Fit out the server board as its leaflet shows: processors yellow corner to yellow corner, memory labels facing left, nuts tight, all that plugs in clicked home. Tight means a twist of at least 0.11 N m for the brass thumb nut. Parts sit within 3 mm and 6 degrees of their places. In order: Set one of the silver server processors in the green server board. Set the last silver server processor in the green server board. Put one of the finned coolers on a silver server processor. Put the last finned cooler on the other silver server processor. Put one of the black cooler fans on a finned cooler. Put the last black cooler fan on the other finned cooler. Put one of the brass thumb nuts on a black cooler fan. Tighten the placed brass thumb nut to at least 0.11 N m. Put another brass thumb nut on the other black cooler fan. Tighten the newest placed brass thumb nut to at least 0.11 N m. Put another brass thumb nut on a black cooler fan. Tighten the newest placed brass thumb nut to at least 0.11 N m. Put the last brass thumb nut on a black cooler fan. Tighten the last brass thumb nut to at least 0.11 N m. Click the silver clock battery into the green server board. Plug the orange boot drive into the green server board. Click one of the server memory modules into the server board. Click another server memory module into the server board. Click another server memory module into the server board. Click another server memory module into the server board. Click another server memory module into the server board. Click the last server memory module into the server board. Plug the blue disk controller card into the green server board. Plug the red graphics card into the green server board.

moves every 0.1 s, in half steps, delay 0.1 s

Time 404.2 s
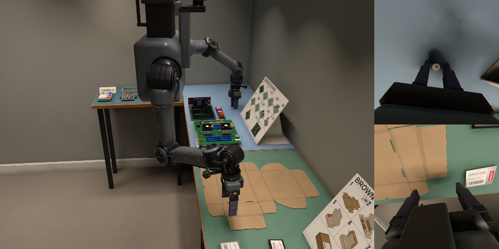C527 R535702484500600500513500401094e475679544 L579724768500600500533500406034e527608737

hold
hold
hold
hold
hold
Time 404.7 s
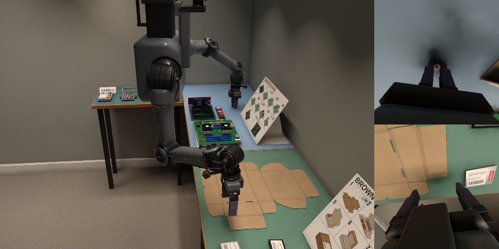C527 R535702484500600500513500401094e475679544 L579724768500600500533500406018e527609737

L500500500500500500495
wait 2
L500464496
L501426490
L502406480
L502404464
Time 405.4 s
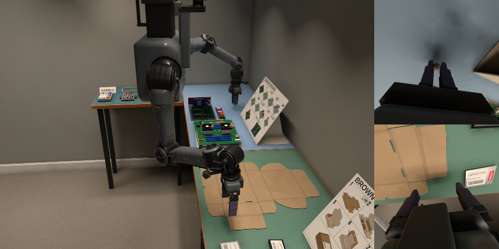C527 R535702484500600500513500401094e475679544 L579713767501600500533500406018e523604740

L501406451
L504414447
L504432456
L502452468
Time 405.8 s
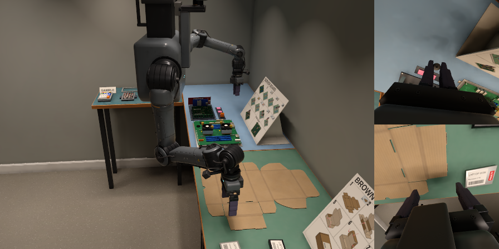C527 R535702484500600500513500401094e475679544 L580693756501600500533500406018e513597744

L501476481
hold
L500500500
hold
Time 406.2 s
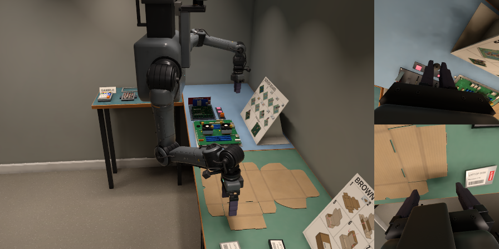C527 R535702484500600500513500401094e475679544 L580689753500600500533500406018e512596745

B499500499
B492497496
B481492490
B468487482
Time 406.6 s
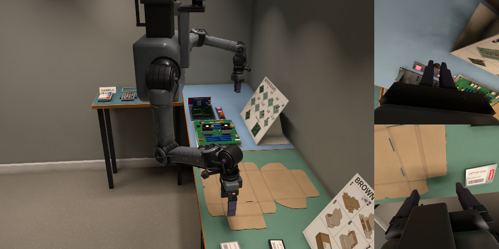C527 R532702484500600500513500401094e473679544 L580688752501600500532500405018e511596745

B457483476
B449480472
B446479470
B447479470
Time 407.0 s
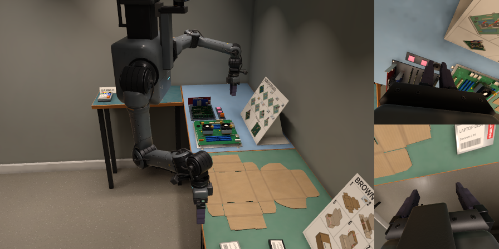C527 R502702473500600500505500400094e450679539 L570689737500600500525500403018e502596736

B451480473
B459484477
B470488483
B483493490
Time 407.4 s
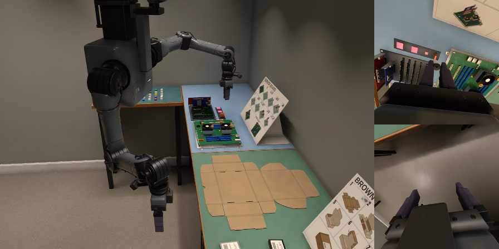C527 R469702465500600500497500400094e422679535 L558689723500600500517500401018e491596727

hold
hold
hold
hold
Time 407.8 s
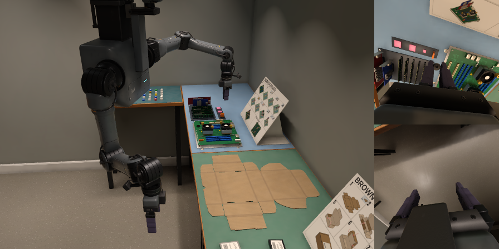C527 R466702465500600500496500400094e417679534 L558689722500600500516500401018e488596726

hold
hold
hold
L478512483
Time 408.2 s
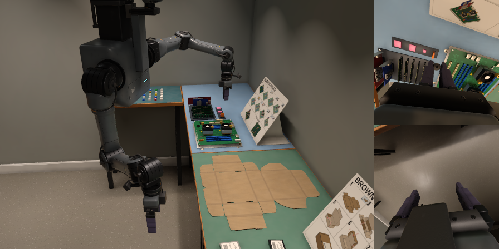C527 R466702465500600500496500400094e417679534 L557689722500600500516500401018e488596726

L454524462
L438532450
L434534446
L433536444
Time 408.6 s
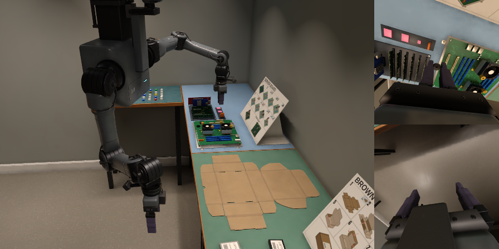C527 R466702465500600500496500400094e417679534 L547694713500600500516500401018e482596728

L433536444
L432536443
L432534443
L433536444
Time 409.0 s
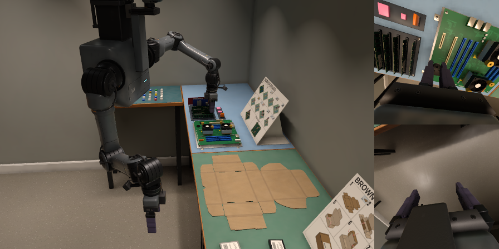C527 R466702465500600500496500400094e417679534 L532702701500600500516500401018e476597731

L433536444
L435534445
L441532451
L460530468
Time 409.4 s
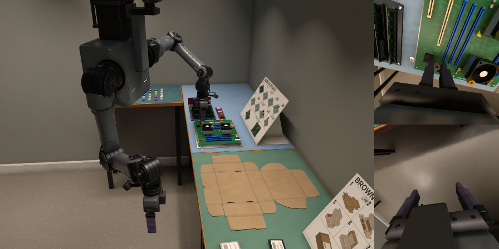C527 R466702465500600500496500400094e417679534 L517710688500600500516500401018e474598731

L481526483
L493518492
L496510498
hold
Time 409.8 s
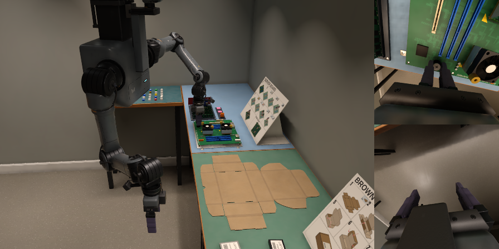C527 R466702465500600500496500400094e417679534 L513715685500600500516500401018e477599731

hold
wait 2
L500510500
L500518500
hold
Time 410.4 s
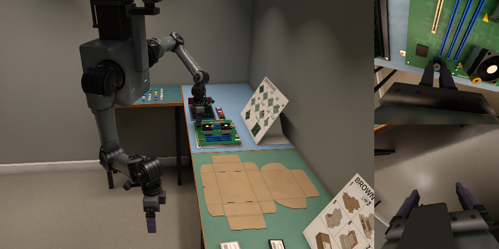C527 R466702465500600500496500400094e417679534 L513716685500600500516500401018e477599730

hold
hold
L500502500500500500510
L500500500500500500508
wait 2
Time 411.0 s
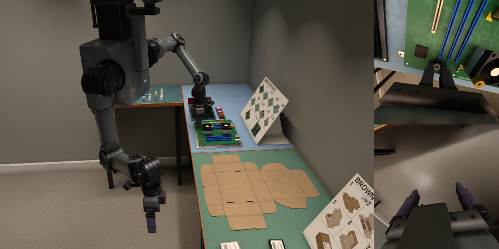C527 R466702465500600500496500400094e417679534 L513718685500600500516500401018e478599730

hold
hold
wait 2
L500494500
L500490500500500500480
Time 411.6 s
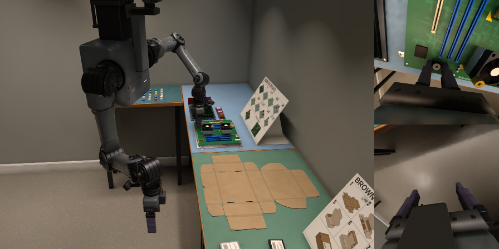C527 R466702465500600500496500400094e417679534 L513717685500600500516500401026e478599730

L500492500
L499498498
L499508498
L500516500
